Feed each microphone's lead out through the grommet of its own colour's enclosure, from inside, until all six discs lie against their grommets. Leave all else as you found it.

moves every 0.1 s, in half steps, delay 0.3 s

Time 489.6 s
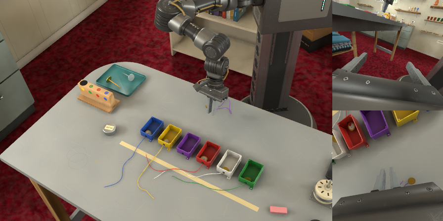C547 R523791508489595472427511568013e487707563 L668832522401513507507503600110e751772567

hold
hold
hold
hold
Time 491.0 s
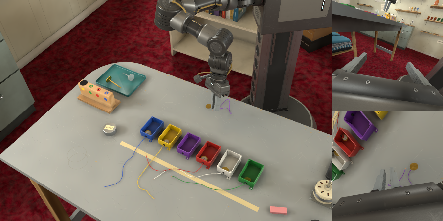C547 R529789514490596473461521589013e488706563 L668832522401513507507503600110e751772567

R534496536503548486500e510490487
R526498526504534488500e510492492
R515498516501522493500
R507498508
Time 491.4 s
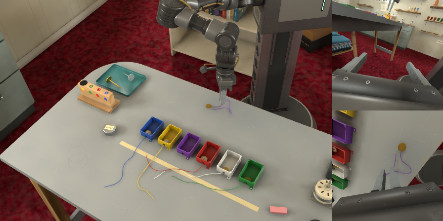C547 R537788522493597478499522598013e490701561 L668832522401513507507503600110e751772567

R504500505501504497500
R501500502
hold
hold
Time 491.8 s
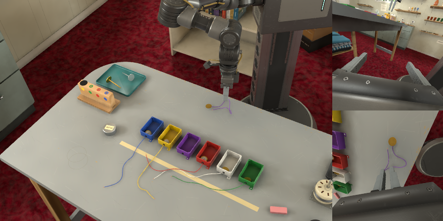C547 R540788525494598479513521597013e492700559 L668832522401513507507503600110e751772567

hold
hold
R496510500506504489500
R488520498510506477500
R479528496514508466500
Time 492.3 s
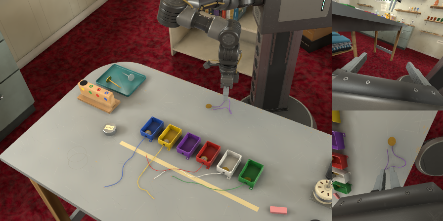C547 R540788525495598480514521597013e491700560 L668832522401513507507503600110e751772567

R477532496516508464500
R481534497513506469500
R488534498511504478500
R495534498506504489500
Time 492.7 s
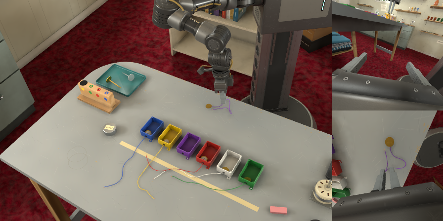C547 R538792525511599488521510597013e485706567 L668832522401513507507503600110e751772567

R500532500502502495500
R500528500
R500522500
R500514500
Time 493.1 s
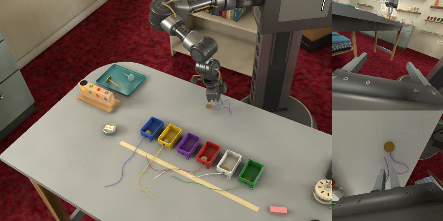C547 R535799524524597494525500597013e481712573 L668832522401513507507503600110e751772567

hold
hold
hold
hold
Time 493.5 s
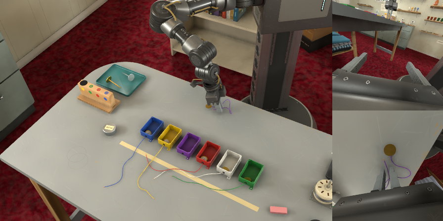C547 R535803524525597494525500597013e481715572 L668832522401513507507503600110e751772567

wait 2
R501498502500500500487
R501496502
R500480500
R499464498498498501500
R497458497495490504500
R494464496490482508500
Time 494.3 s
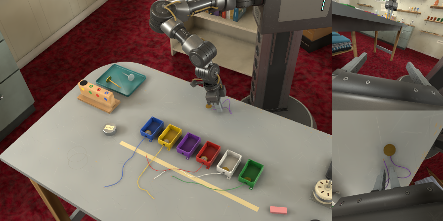C547 R535803524525597494525500597011e481715572 L668832522401513507507503600110e751772567

R490476491486470514500e505482496
R487488488483460517500e506482493
R483492485481456523500
R484492487481456523500
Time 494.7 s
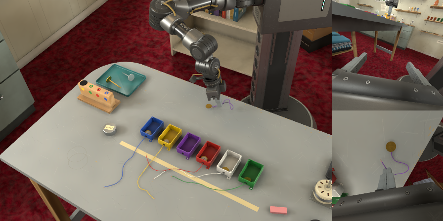C547 R535795524522597492518504598000e480712574 L668832522401513507507503600110e751772567

R484492487482454525500
R484494487484454526500
R484494487485454528500
R483492485487454527500
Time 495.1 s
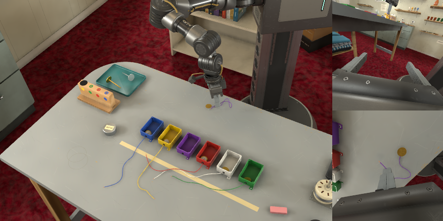C547 R532793521512598484487517598000e481709572 L668832522401513507507503600110e751772567

R483492485488454529500e510486487
R484492487488456529500
R484492487490458530500
R487494488493462526500
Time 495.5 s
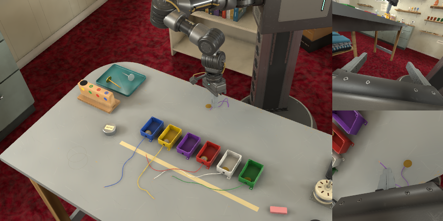C547 R528792518500597476452521585000e483708571 L668832522401513507507503600110e751772567

R490496491496470521500
R493498494497480514500
R497498497499490507500
hold
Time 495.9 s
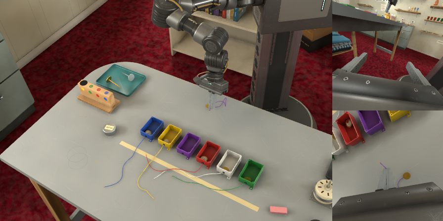C547 R525790515489594468425514565000e484706568 L668832522401513507507503600110e751772567

hold
hold
hold
hold
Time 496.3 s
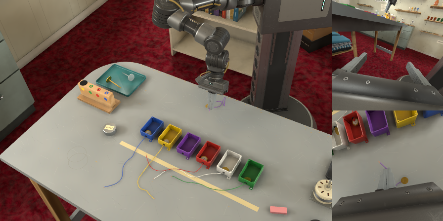C547 R524790515486593466419509558000e485706567 L668832522401513507507503600110e751772567

hold
hold
hold
R489498483497508499500
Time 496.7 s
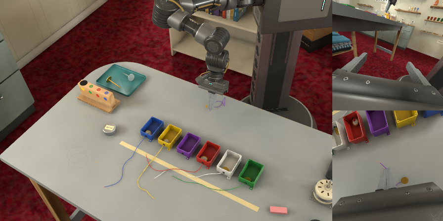C547 R524790515486593466419509558000e485706567 L668832522401513507507503600110e751772567

R476498462495518498500
R463498440491532495500
R452498424490540491500e506502489
R443498413487542490500e512500482
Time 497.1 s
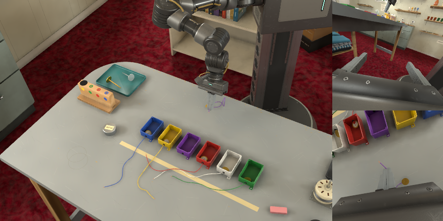C547 R523790512485593465421510561000e485706567 L668832522401513507507503600110e751772567

R442496409486542491500e513502480
R441496407486536493500e516504476
R444494408487526494500e519504473
R442494409489514500500e521502472
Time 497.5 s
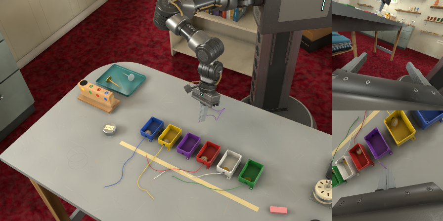C547 R512790496481591463441519579000e487706564 L668832522401513507507503600110e751772567

R445492412490504502500
R448490413491500504500
R449492415491500504500
R457492425493500505500
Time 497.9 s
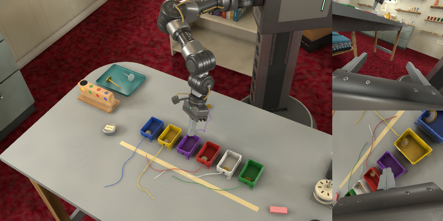C547 R500789478477589460455527585000e491707559 L668832522401513507507503600110e751772567

R464494443495500504500e524518473
R481498469500500500500
R493502494505500496500
R513506521510498494500
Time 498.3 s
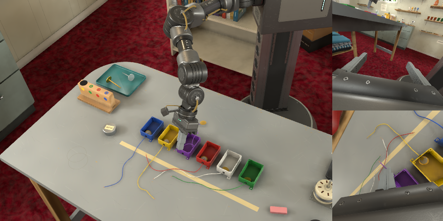C547 R490787462475586456455530584000e497709551 L668832522401513507507503600110e751772567

R527508541517498489500
R538512556523500487500
R541514563524500484500
R539516566526500483500
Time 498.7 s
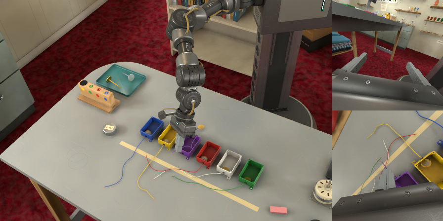C547 R490788462478589460455527585000e499710548 L668832522401513507507503600110e751772567

R536514563524500486500
R529510546519500488500
R519508531512500493500e502490499
R509504516507500495500
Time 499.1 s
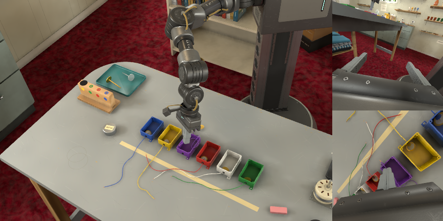C547 R498791474488596475458518589000e498709550 L668832522401513507507503600110e751772567

R505500507
R501500502502500499500
hold
hold
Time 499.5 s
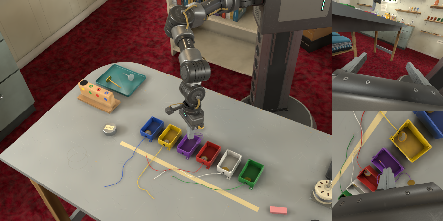C547 R502792480493598482458513590000e498708550 L668832522401513507507503600110e751772567

hold
hold
hold
hold
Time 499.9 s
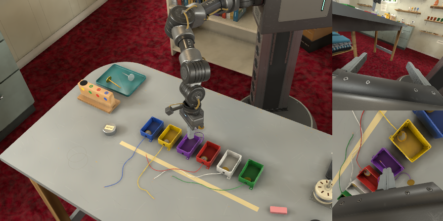C547 R502792480493598483458512590000e498708550 L668832522401513507507503600110e751772567

hold
hold
hold
hold
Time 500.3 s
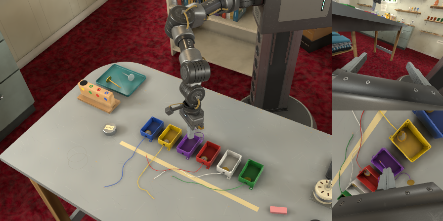C547 R502792480493598483458512590000e498708550 L668832522401513507507503600110e751772567

hold
hold
hold
hold
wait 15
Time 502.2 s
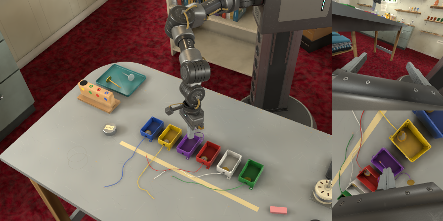C547 R502792480493598483458512590000e498708550 L668832522401513507507503600110e751772567

hold
hold
hold
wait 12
R500504500501494502500
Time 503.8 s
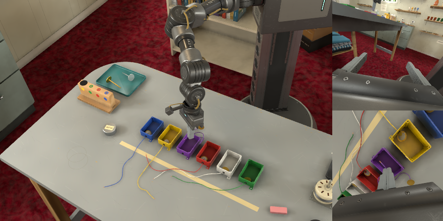C547 R502792480493598483458512590000e498708550 L668832522401513507507503600110e751772567

R498506501503488501500
R498508501505484502500
R498508501505484502500
R498508501503484503500
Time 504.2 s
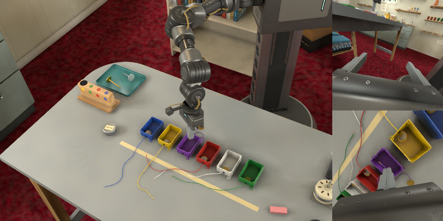C547 R502793480493598483456512589000e498708550 L668832522401513507507503600110e751772567

R498508501503484503500
R498508501505484502500
R497508499505484502500
R497508499505484502500
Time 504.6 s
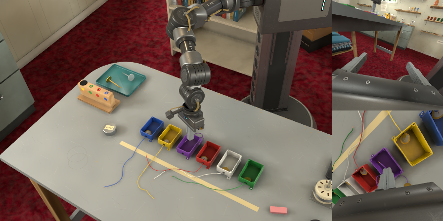C547 R501794480493599486446508584000e499708548 L668832522401513507507503600110e751772567

R498508501504484500500
R498510501504486500500
R496512501503486501500
R498514501503486501500
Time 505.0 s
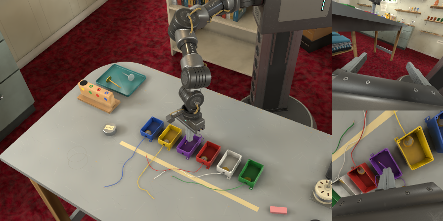C547 R501796480493599489436504577000e501709546 L668832522401513507507503600110e751772567

R498514501504486500500
R500514500504486500500
R500514500504486499500
R500514500504486499500
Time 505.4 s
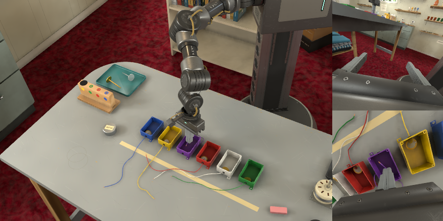C547 R501799480494599491429502570000e502710545 L668832522401513507507503600110e751772567

R498514501502486499500
R498514501502488499500
R498512501502492499500e503514497
R500506500502494499500e503514497
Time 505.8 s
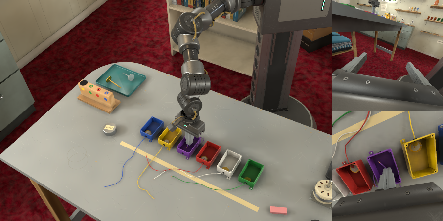C547 R500802480495600493422501563000e504712543 L668832522401513507507503600110e751772567

hold
hold
R500500500
hold
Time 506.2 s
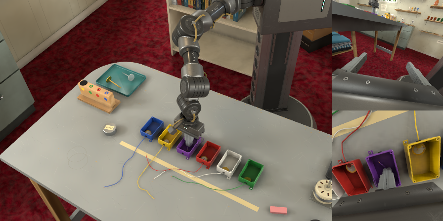C547 R500804480496600494419501558000e505714543 L668832522401513507507503600110e752772567

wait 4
R500500500502504499500
R502500499502508499500
R501500497501510497500
R501498497503512497500
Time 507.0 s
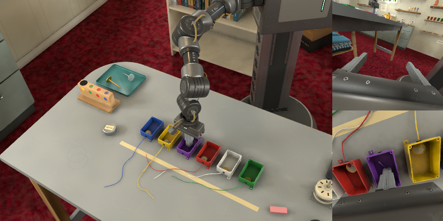C547 R500804480496600494419501558000e505714543 L668832522401513507507503600110e752772567

R500500500503512497500
R500500500503512497500
R500500500501510497500
R501500497501510497500
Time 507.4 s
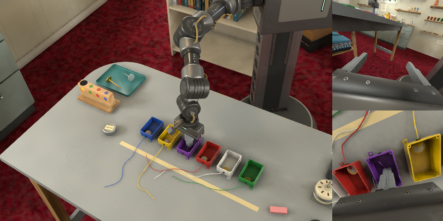C547 R500804480498600496423501563000e507715541 L668832522401513507507503600110e752772567

R499500498503510497500
R501500497503512497500
R502500499503512497500
R500500500501510497500
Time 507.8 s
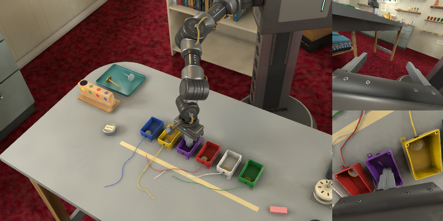C547 R500804480500600497428502569000e508716540 L668832522401513507507503600110e752772567

R500498500501510497500
R499498498504510499500
R501500497504512499500
R501500497504512499500
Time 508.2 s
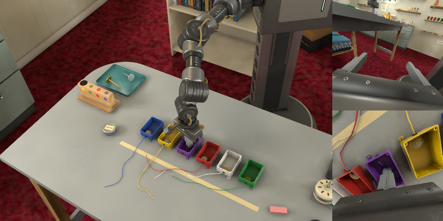C547 R501804479502600499434502575000e510717538 L668832522401513507507503600110e752772567

R502500499503510497500
R501498497501510497500
R499500498502508499500
R499500496502506499500
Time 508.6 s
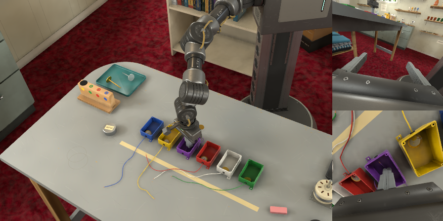C547 R501804479503600501440501580000e513718536 L668832522401513507507503600110e752772567

R499500496502504499500
hold
R498500501
hold
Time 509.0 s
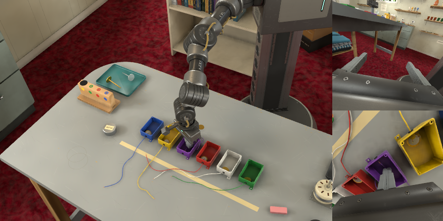C547 R501804478505600502445501583000e516719534 L668832522401513507507503600110e752772567

hold
hold
hold
hold
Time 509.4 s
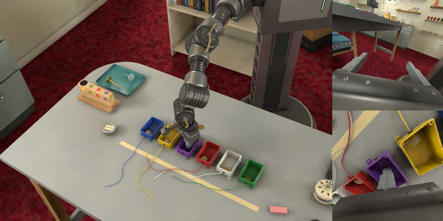C547 R500804478505600502445501584000e517720534 L668832522401513507507503600110e752772567

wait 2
R499498498499500498500
R497500497
R497500497
hold
R499500498
R497500497
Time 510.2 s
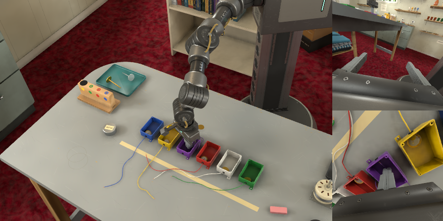C547 R500804478506600502445501584000e518720533 L668832522401513507507503600110e752772567

hold
R499500498
hold
hold
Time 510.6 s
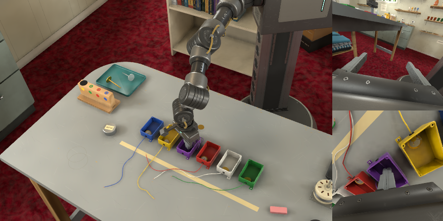C547 R500804477506600502445501584000e519721533 L668832522401513507507503600110e752772567

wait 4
R499498498
R499498496
R499500496
R499500496501500502500
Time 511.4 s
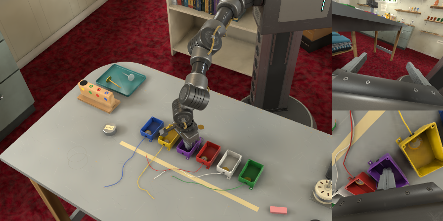C547 R499804477506600502445501584000e520721532 L668832522401513507507503600110e752772567

hold
R500500500
hold
hold
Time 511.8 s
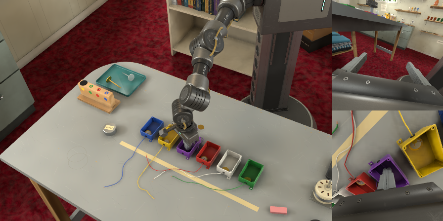C547 R499804476505600502445501584000e522722531 L668832522401513507507503600110e752772567

hold
R499500498
R499500496499500498500
R499500496
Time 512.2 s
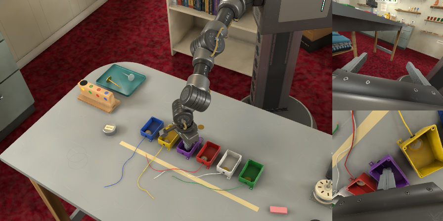C547 R499804476505600502445501584000e522722531 L668832522401513507507503600110e752772567

R497500497
hold
R499500498
hold
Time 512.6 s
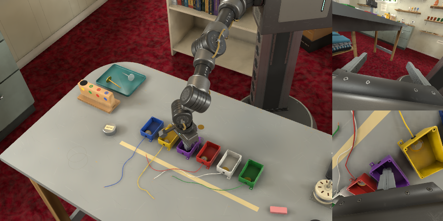C547 R499804476506600502445501584000e523723530 L668832522401513507507503600110e752772567

hold
hold
R497500499500498500500
R497498499498496501500
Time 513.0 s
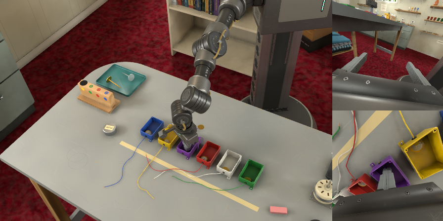C547 R499804475506600502445502584000e524724530 L668832522401513507507503600110e752772567

R499498496497494503500
R499498496497494503500
R499500496497494503500
R499500496496494501500
R497498497496494501500
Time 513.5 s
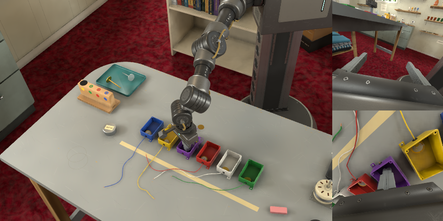C547 R498804475505600501443502582000e523723530 L668832522401513507507503600110e752772567

R497498499496494501500
R499498498496494501500
R499500498497494503500
R499500496497494503500
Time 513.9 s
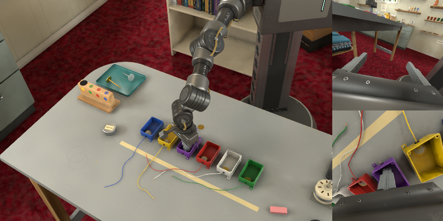C547 R498804474503600499440503580000e521722531 L668832522401513507507503600110e752772567

R497500497496494501500
R497498497498494501500
R497498499498492501500
R499500498497492503500
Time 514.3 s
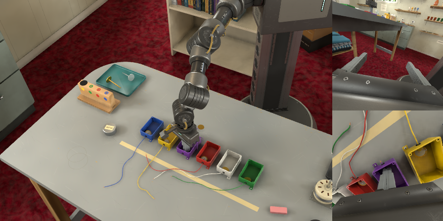C547 R498804473501600497436503577000e519720533 L668832522401513507507503600110e752772567

R499500498496494501500
R499500498498494501500
R497500499498494501500
R499500498497494503500
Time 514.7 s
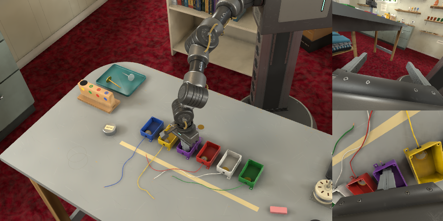C547 R497804473500600495432504574000e517719534 L668832522401513507507503600110e752772567

R497500499497494503500
R497498499496494501500
R497500499498494501500
R499500496499494503500
